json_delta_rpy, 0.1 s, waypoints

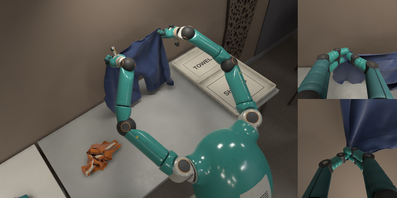R 756 -163 1297, 89 10 -45, -11 99 0, 0, tips 0 -2 145, 12 -2 144, -12 7 148. L 759 184 1292, 89 -1 -45, -1 -100 0, 0, tips 0 4 142, 12 -5 145, -12 -7 145. Base. Camera -383 630 2367, 55 -32 -77, -57 -82 -7

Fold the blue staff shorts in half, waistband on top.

{"right": {"position": {"x": -0.2, "y": 0.0, "z": 0.6}, "rotation": {"roll": 0.1, "pitch": 0.1, "yaw": -0.2}, "thumb": {"thumb_x": 0.0, "thumb_y": 25.3, "thumb_z": -16.6}, "index": {"index_x": 0.0, "index_y": -14.9, "index_z": -8.7}, "middle": {"middle_x": 0.0, "middle_y": -26.8, "middle_z": -14.1}}, "left": {"position": {"x": -0.3, "y": 0.0, "z": 0.4}, "rotation": {"roll": 0.0, "pitch": -0.1, "yaw": 0.0}, "thumb": {"thumb_x": 0.0, "thumb_y": -19.0, "thumb_z": -12.0}, "index": {"index_x": 0.0, "index_y": 15.7, "index_z": -8.2}, "middle": {"middle_x": 0.0, "middle_y": 15.7, "middle_z": -7.2}}, "base": {"forward": -0.3, "left": 0.4, "turn_left": 0.0}}
